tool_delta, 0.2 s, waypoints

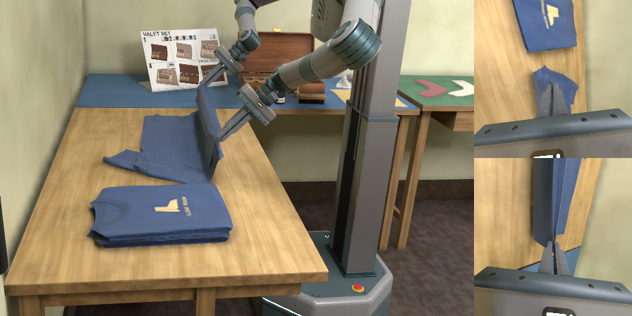R -108 564 2214, -70 71 -10, -70 -70 -10, 5. L -18 563 1593, -70 70 -11, -69 -71 -10, 4. Base. Camera 710, 2 37 93, 100 -5 0

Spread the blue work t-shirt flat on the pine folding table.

R500457500500500500495 L500458500500500500501 B500500500
